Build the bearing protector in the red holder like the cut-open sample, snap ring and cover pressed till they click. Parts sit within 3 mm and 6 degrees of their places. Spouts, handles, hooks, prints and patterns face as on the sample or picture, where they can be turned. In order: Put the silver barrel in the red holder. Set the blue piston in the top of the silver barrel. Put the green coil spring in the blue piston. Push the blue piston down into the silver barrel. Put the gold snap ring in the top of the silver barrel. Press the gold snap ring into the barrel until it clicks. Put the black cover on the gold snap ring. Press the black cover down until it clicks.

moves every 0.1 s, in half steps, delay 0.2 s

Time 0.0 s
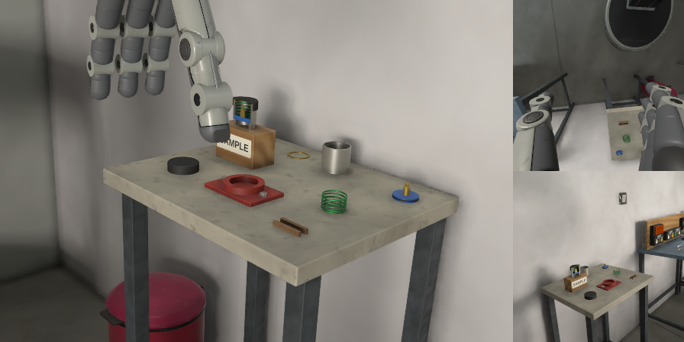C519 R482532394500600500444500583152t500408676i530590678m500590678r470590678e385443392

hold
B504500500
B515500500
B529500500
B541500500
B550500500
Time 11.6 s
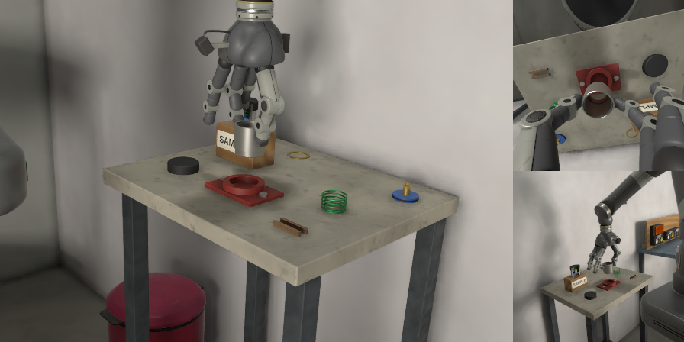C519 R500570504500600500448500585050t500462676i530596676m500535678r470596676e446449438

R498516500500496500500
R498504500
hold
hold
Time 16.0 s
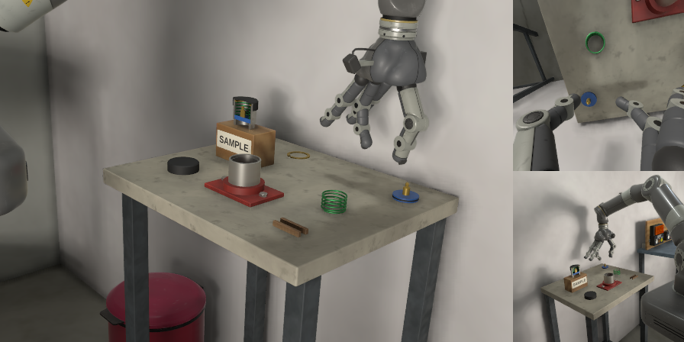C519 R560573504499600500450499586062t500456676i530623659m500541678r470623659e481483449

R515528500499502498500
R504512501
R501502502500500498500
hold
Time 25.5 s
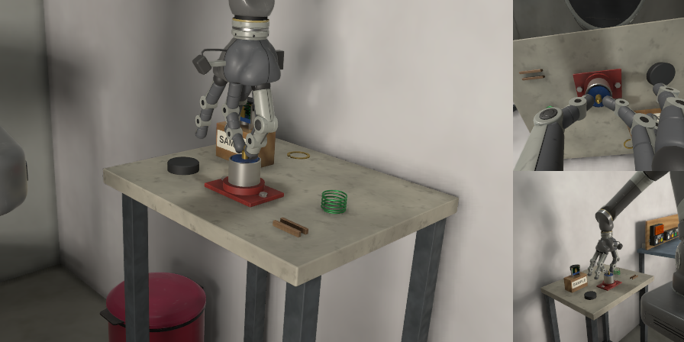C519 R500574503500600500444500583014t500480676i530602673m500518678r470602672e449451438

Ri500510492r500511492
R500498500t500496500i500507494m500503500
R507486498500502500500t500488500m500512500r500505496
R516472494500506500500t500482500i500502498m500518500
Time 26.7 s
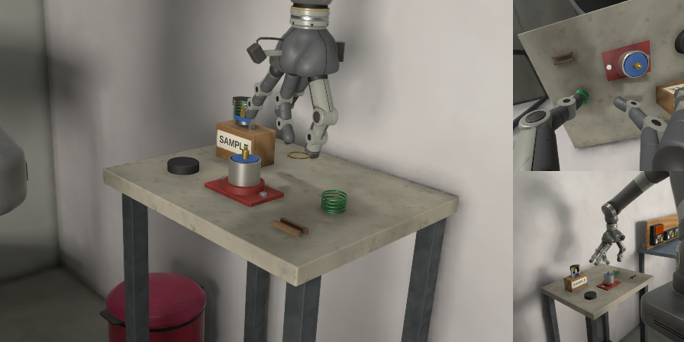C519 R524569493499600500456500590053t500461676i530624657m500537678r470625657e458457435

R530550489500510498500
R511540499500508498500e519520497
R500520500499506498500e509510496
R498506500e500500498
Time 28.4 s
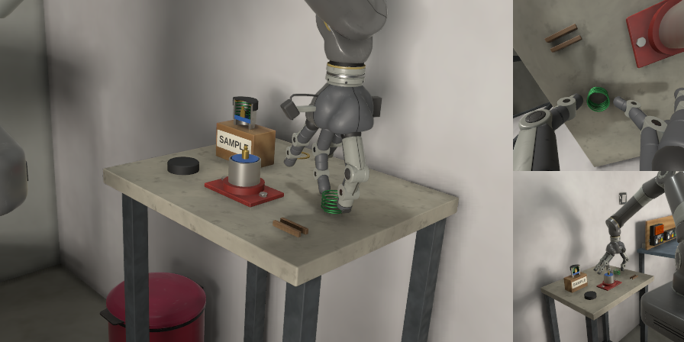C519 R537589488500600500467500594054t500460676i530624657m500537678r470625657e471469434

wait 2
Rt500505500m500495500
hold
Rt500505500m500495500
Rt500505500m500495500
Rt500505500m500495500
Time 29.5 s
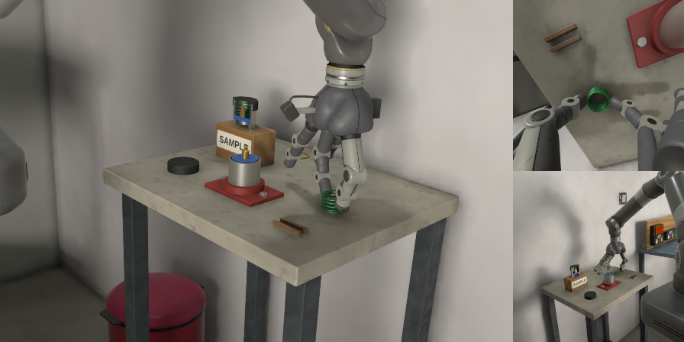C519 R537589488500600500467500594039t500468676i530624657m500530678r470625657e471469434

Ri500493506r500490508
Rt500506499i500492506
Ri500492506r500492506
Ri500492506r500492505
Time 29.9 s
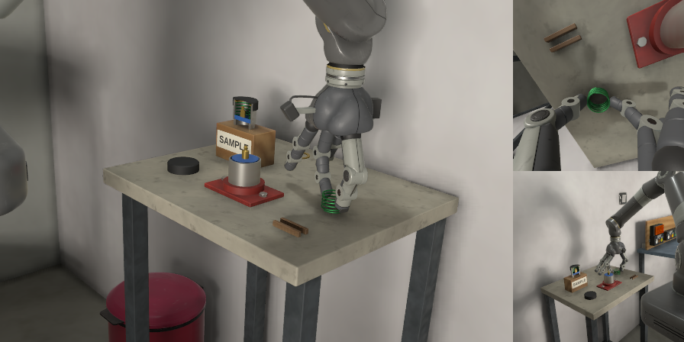C519 R537589488500600500467500594037t500468675i530619662m500529678r470617663e471469434

Ri500492505r500492505
Ri500492505r500492505
R500490500500498500500i500492505r500492505
R500472500500494500500i500492505r500492505
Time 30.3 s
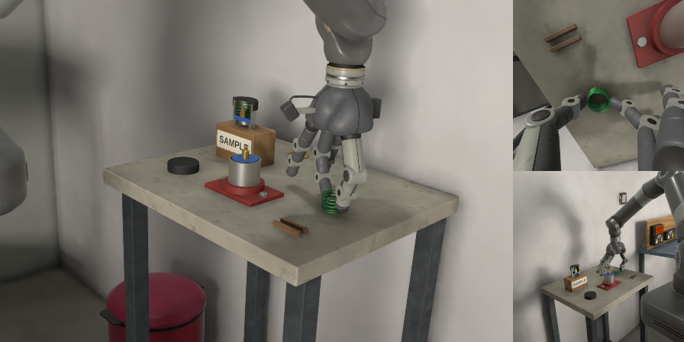C519 R537589488500600500467500594037t500468676i530609669m500529678r470608669e471469434

R496448501500492500500i500492505r500493504
R489428503500488500500
R477424509500486500500
R461430515500486500500i500499500
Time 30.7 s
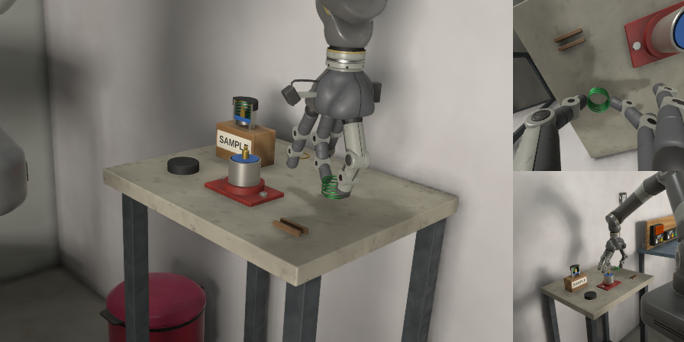C519 R536583488500600500463500593037t500468676i530601674m500529678r470600674e469467434

R445446523500484502500
R429464527500484502500
R419480533500486500500i500498500r500499500
R413492533500486500500
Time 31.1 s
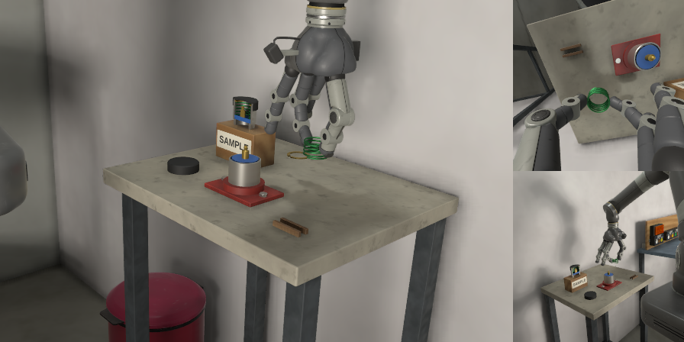C519 R526567492500600500451500587037t500468676i530597675m500529678r470598675e459458434

R415502532500486502500e464478503
R420508529500486502500i500499501r500498501
R438510523501486502500
R461514517501490502500
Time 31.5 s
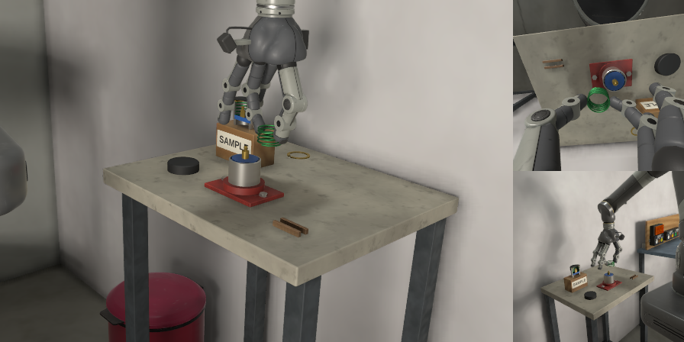C519 R507566500501600500442501582037t500468676i530595676m500529678r470597675e449451436

R482514508500494502500
R493508502
hold
hold
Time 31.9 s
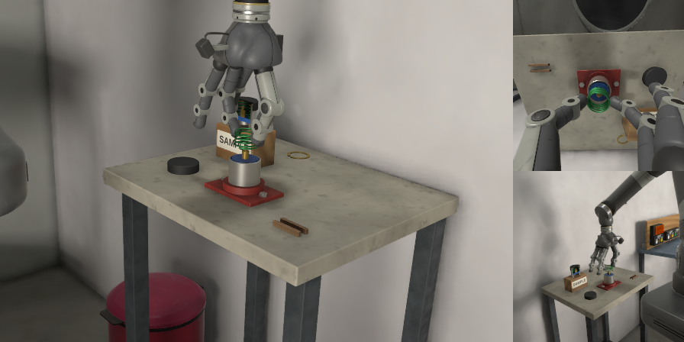C519 R499569503500600500437500577037t500468676i530595677m500529678r470595676e446449437

hold
hold
hold
R502504500
R504508501
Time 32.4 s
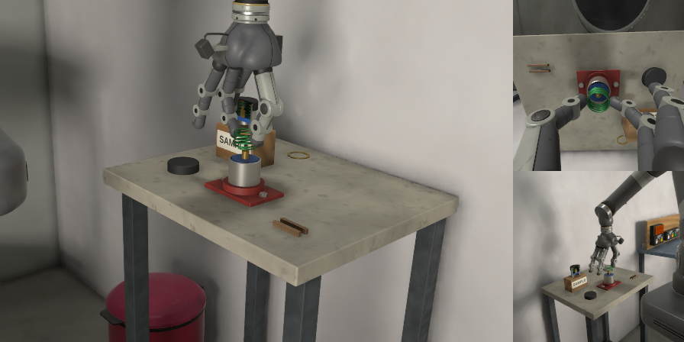C519 R499569503500600500437500577037t500468676i530595677m500529678r470595676e446449437

R502510500
R500510500
R498512500
R500512500
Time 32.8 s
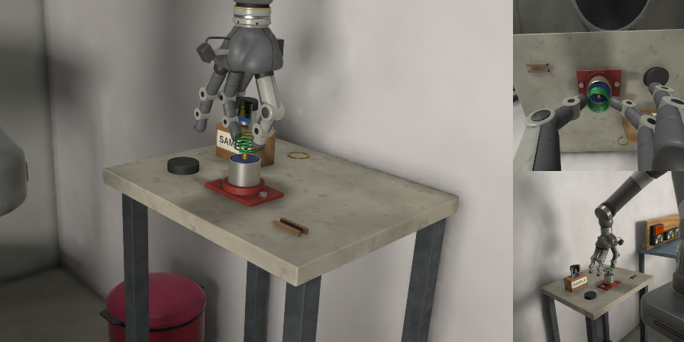C519 R500570503500600500437500577037t500468676i530595677m500529678r470595676e447450437

R500510500
R500510500
R500510500
R500510500
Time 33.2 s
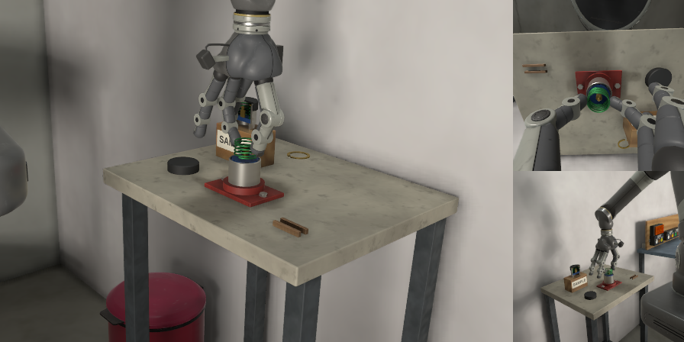C519 R500573503500600500437500577037t500468676i530595677m500529678r470595676e449451437

R500510500
R500512500
hold
hold
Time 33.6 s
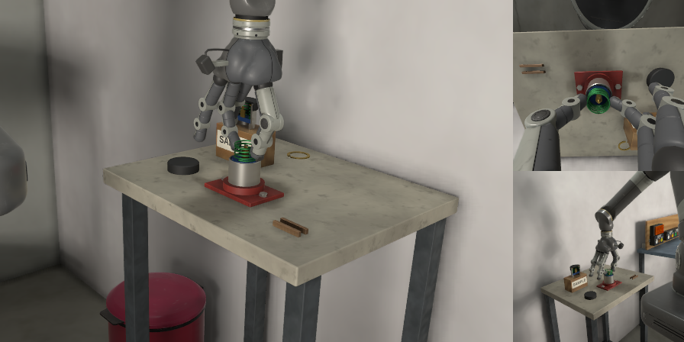C519 R500575503500600500437500577037t500468676i530595677m500529677r470595676e450451437

hold
R500502498t500503499m500496499
R500498498t500501500m500499500
R498486500t500498500m500501500
R498476501t500497500m500502500
R497472503t500497500m500502500
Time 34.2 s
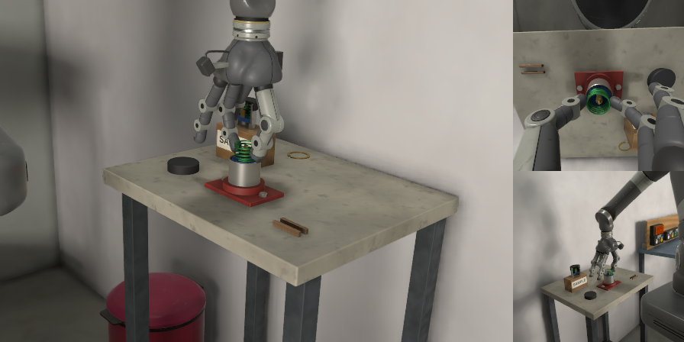C519 R500575503500600500437500577038t500468676i530595677m500529678r470595676e450452437

R496476507
R485486519i500510495r500510495
R476496529i500517491m500502500r500517491
R479504526i500521487r500522486
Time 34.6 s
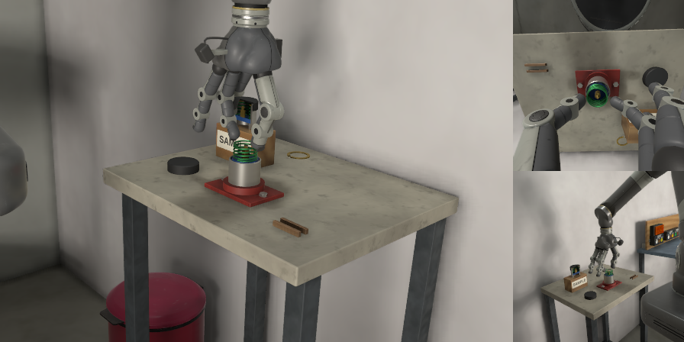C519 R499570504500600500437500577043t500465676i530595677m500531678r470595676e447450437

R485510517i500518487r500518487
R492514508i500512491
R497514503i500508493r500507494
R500514500i500505496r500504496
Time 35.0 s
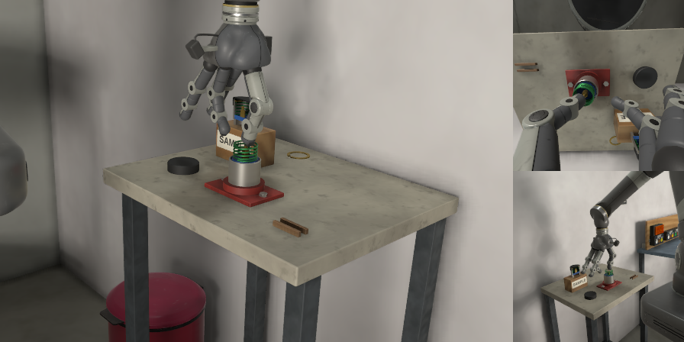C519 R495570509500600500437500577045t500465676i530615665m500533678r470616664e447450440

R500520500
R500524502i500504496
R500524502i500502498
R500524500t500498501
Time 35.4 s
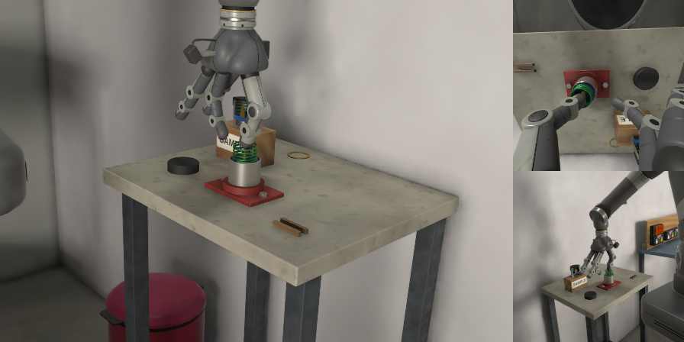C519 R494572509501600499437501578045t500465675i530623659m500533678r470623658e448450441

R502524500i500503497
R502524500i500503497
R502526500t500496501
R502526499t500496502
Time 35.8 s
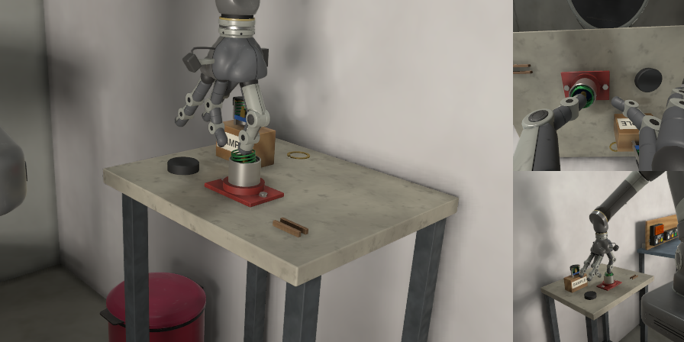C519 R494576509501600499437501578043t500467675i530622659m500533678r470624657e450451442

R500524498t500495502
hold
Rt500498501
R500504500
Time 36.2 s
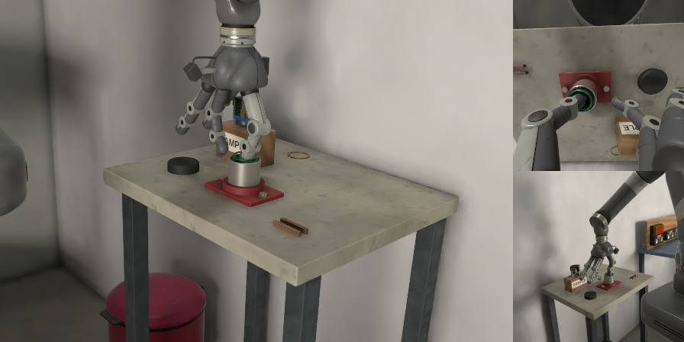C519 R495580509500600499437501578047t500463676i530622660m500533678r470624657e452453442

R500504500t500501500
hold
Rt500502499
R500494502t500503499
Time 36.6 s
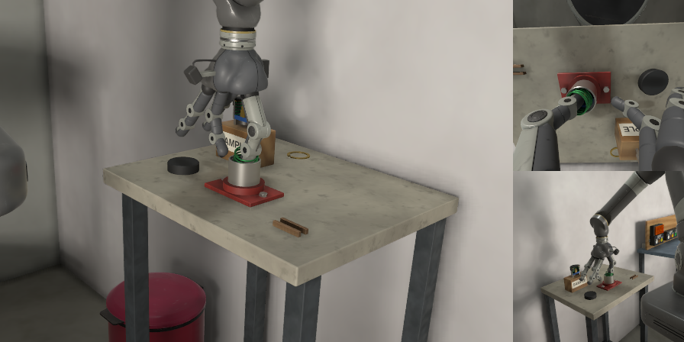C519 R494580509500600499437501577049t500461677i530622660m500533678r470624657e452453442

R500486502
R497484503t500503499
R495486505t500503500
R497492505
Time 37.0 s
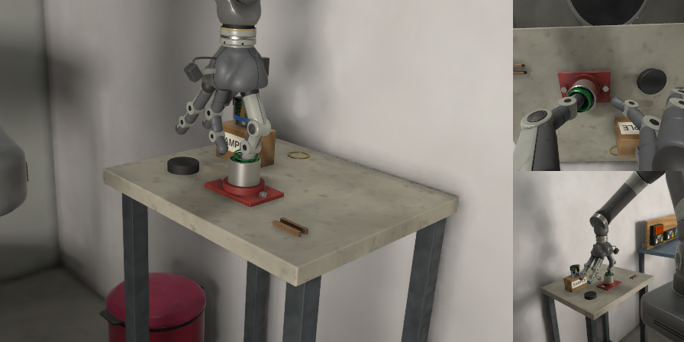C519 R494579509500600500437500577048t500462676i530622660m500533678r470624657e451452442

R497496505t500501500r500501500
R494498507i500504496
R495500505t500499500e503502497
Re505502495
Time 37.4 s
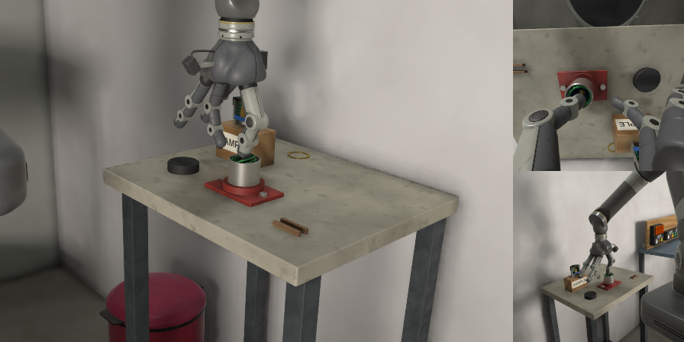C519 R493577511500600500437500577045t500465676i530622660m500533678r470624657e450452442

R500500500i500503497
hold
Ri500503497
hold
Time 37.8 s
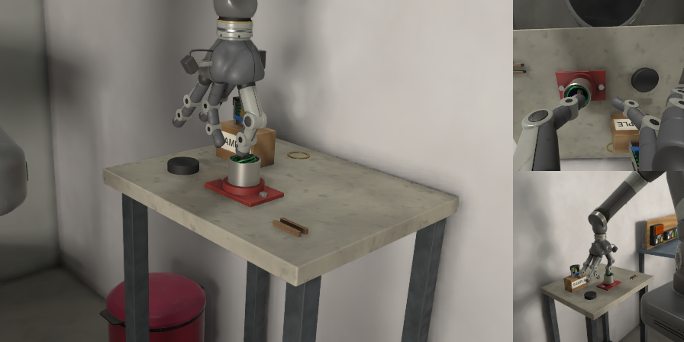C519 R493576511500600500437500577046t500464676i530622660m500533678r470625657e451452442

hold
R499502498
R500502494i500503497
R501504496
R500506500
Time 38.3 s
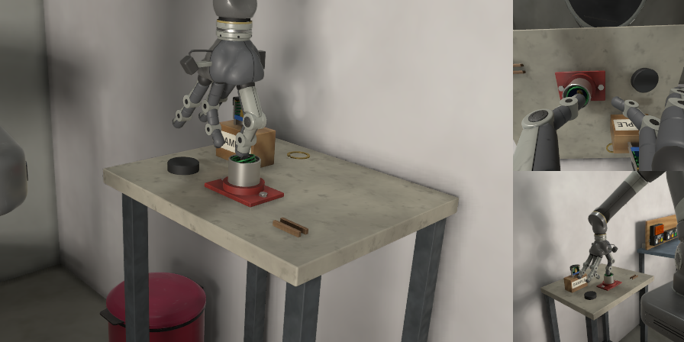C519 R493577511500600500437500577046t500464676i530621660m500533678r470625657e451452442

R500508500i500503497
R498506500
Ri500503497
Ri500503497
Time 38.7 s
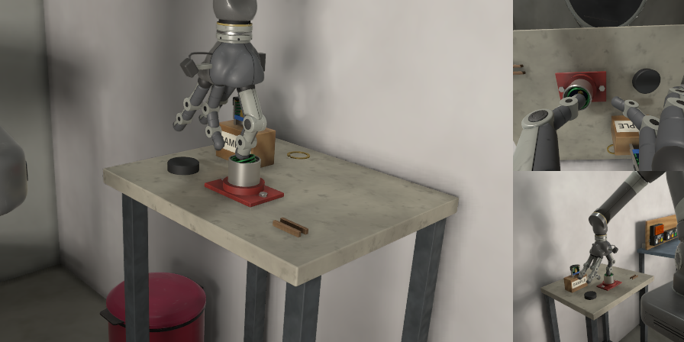C519 R493578511500600500437500577045t500465676i530619662m500533678r470625657e451452442

Ri500503497
Ri500507494
hold
R502506499i500508493
R503508497i500503497
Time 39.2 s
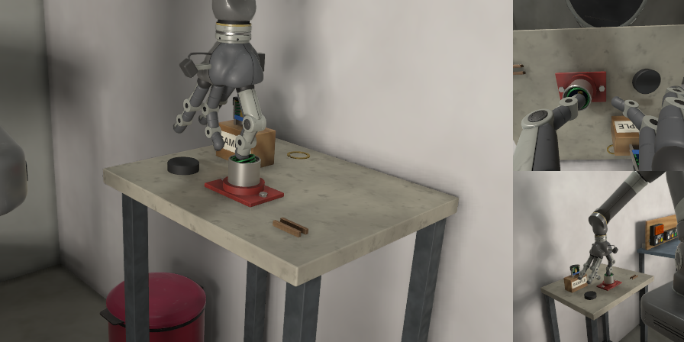C519 R493578511500600499437501577046t500464676i530618663m500533678r470625657e451452442

R505510497
R505510497
R505512497
R507512498t500496502
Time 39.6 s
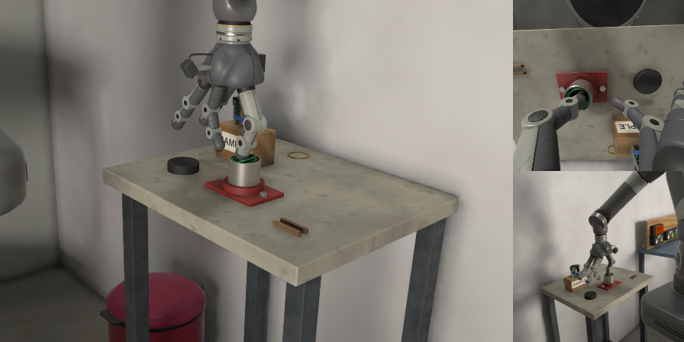C519 R493578510500600499437501578044t500466675i530624657m500533678r470625657e451452442

R507512498
R507514498t500494502
R505514497t500493503
Rt500492503
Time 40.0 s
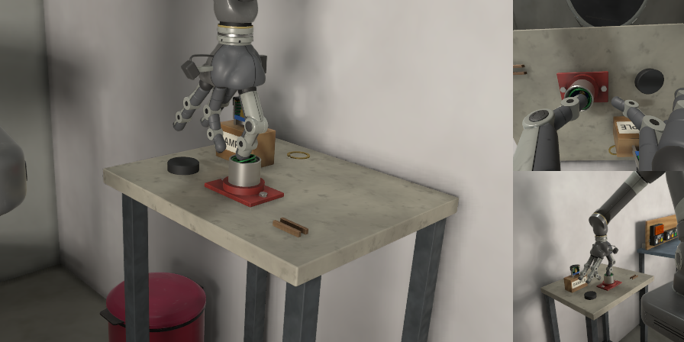C519 R494578510500600499437501578042t500468675i530625657m500533678r470625657e452452442

Rt500491503
Rt500490503
Rt500490503
Rt500489503
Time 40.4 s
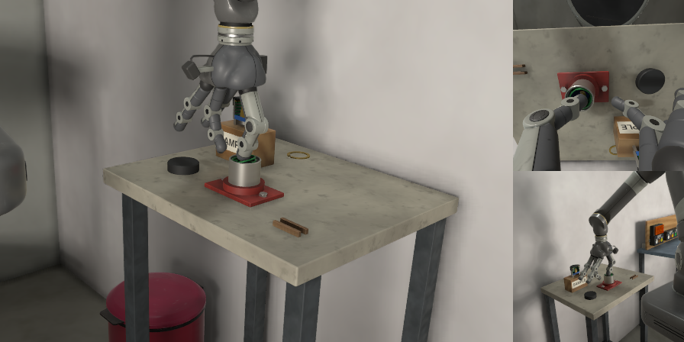C519 R494578510501600499437501578042t500468675i530625657m500533678r470625657e452452442

Rt500489503
R505516497t500488503
R505514495
R505512495
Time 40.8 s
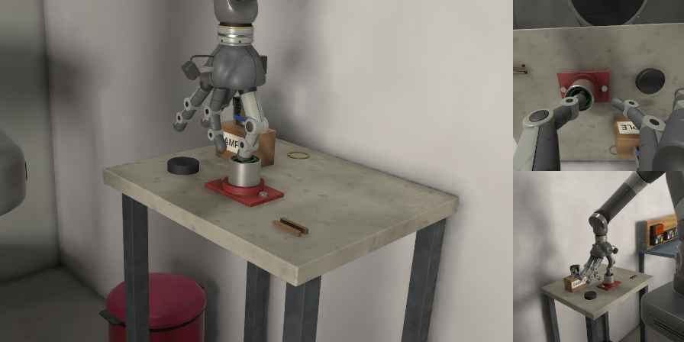C519 R494579510501600499437501578045t500465676i530625657m500533678r470625657e452453442

R506512493
R506514493t500494501
R505514495t500496501
R505510495
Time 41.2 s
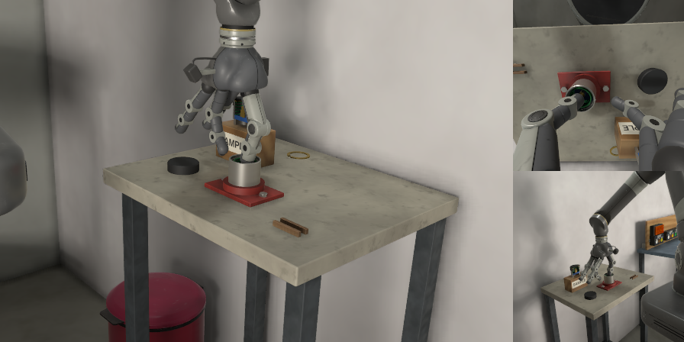C519 R495580509501600499437501577049t500461677i530625657m500533678r470625657e452453442

R505512495t500497500
R505512495
Rt500496500
Rt500496501
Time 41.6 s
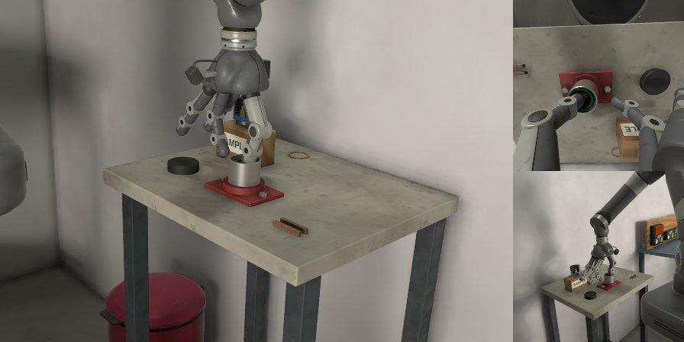C519 R495580509501600499437501578047t500463676i530625657m500533678r470625657e453453442

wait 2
R502500499
R502490499
R502480499
R502470499t500497501
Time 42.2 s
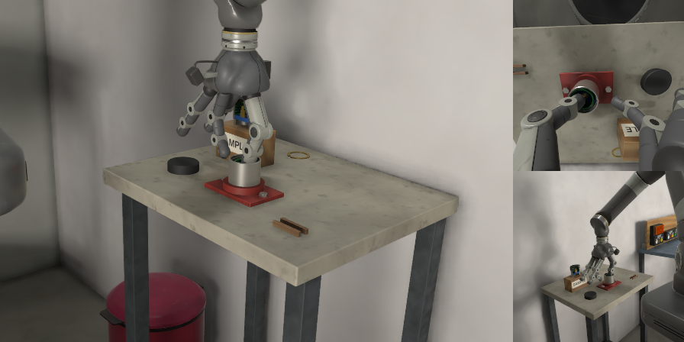C519 R495580509500600499437501578046t500464676i530625657m500533678r470625657e453453441

R502470499t500498501
R500476500t500502500
R500486502t500503499
Rt500504499
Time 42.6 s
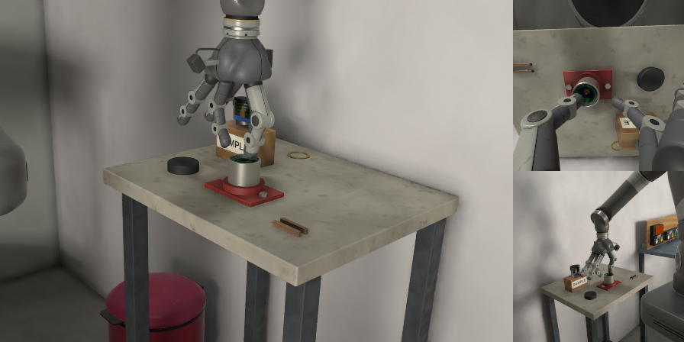C519 R496575508500600500437500578050t500460677i530625657m500533678r470625657e450451440

hold
hold
R500480500500498498500t500506499m500496500
R503456503
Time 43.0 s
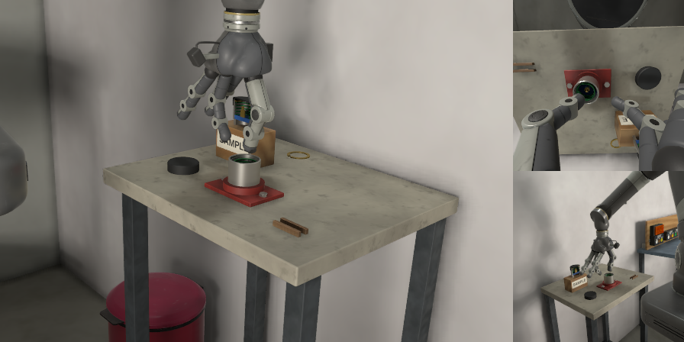C519 R496573509500600500437500577046t500464676i530625657m500533678r470625657e449451440

R507438512502496500500t500505500m500496500
R516432527502494500500t500504500m500496500
R529440549500492498500t500505499i500498502m500491498r500499501
R536454567500492498500t500502500i500500501m500498500r500500499
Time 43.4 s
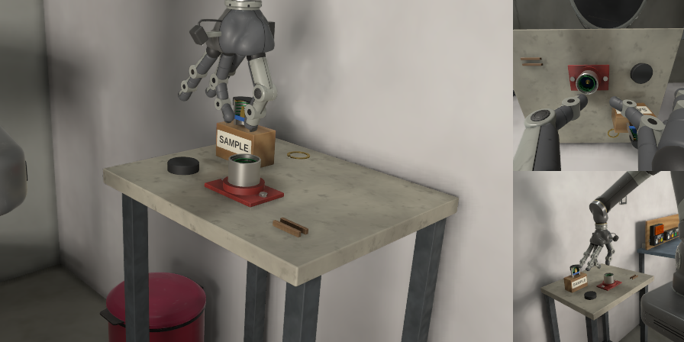C519 R497562511501600501435500576037t500469676i530625657m500529678r470625657e444448439

R544472577500492500500t500506499i500498502m500492498r500499501
R549484583500492498500t500500501i500500499m500502501r500501499
R550494587503492497500r500504497e563550551
R550502587503492497500i500503497r500503497
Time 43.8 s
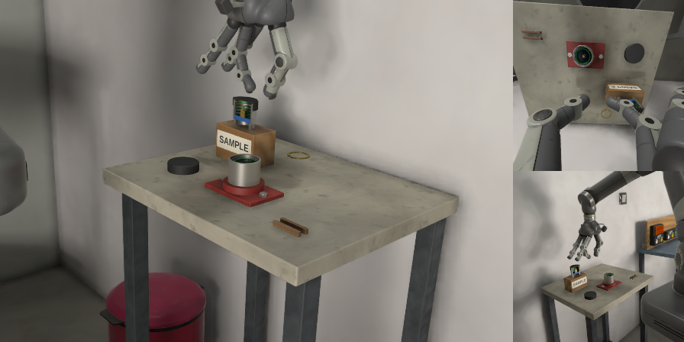C519 R506553526501600501430500571026t500473675i530623659m500523677r470622660e451452445

R550514585502492499500r500501499
R547524582502492499500t500499500
R542540571503492497500
R535556558503492495500i500505496
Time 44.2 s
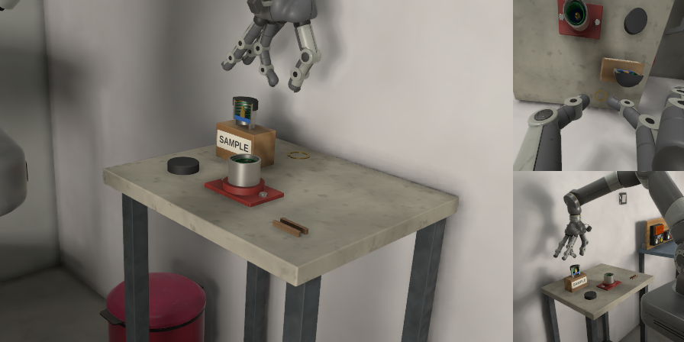C519 R517554545501600503426499567030t500472676i530621660m500526678r470625657e464464458

R527572546503492497500
R520582534503492497500i500503497
R513588520503492497500
R506584510503494497500e526538503
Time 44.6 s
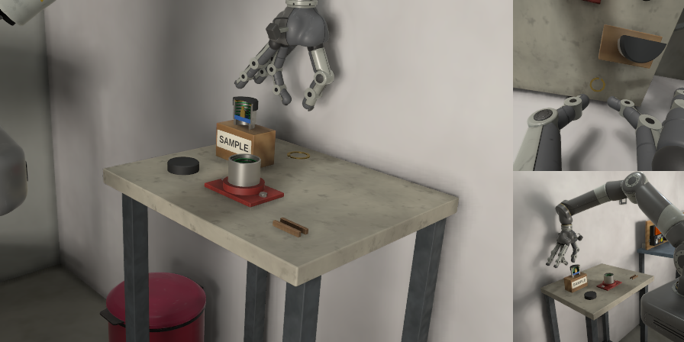C519 R524568557502600504422500562031t500472676i530625657m500526678r470625657e472477471

R501566502503494497500
R500542500
R500518500
hold
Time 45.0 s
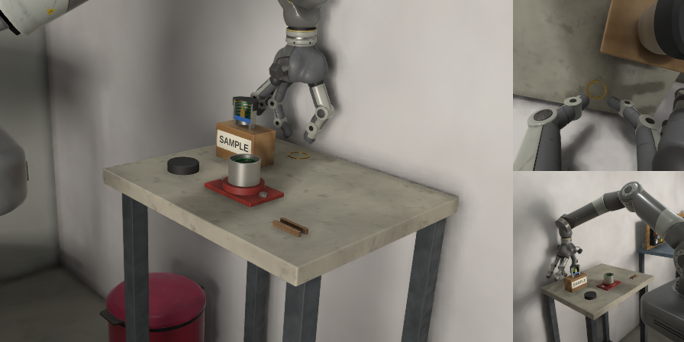C519 R525584560504600505419500559031t500471676i530625656m500526678r470625657e477486473

hold
hold
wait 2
R501508496
R500516494
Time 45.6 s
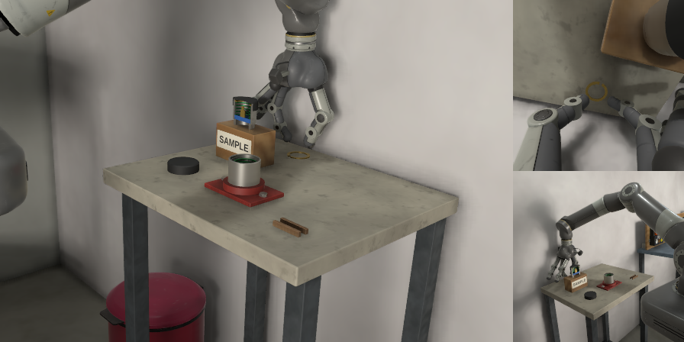C519 R525585560504600505419500559031t500471676i530625656m500526678r470625657e477487473

R499522496
R500522500
R500518500
R500512500
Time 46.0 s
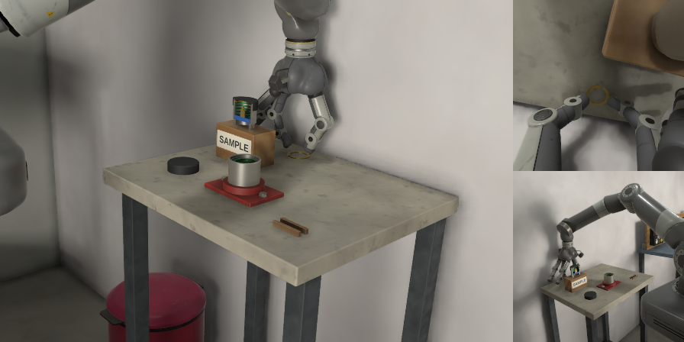C519 R525588559504600505419500559031t500471676i530625656m500526678r470625657e478488473

hold
R500502500
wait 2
Rt500505500m500496500
hold
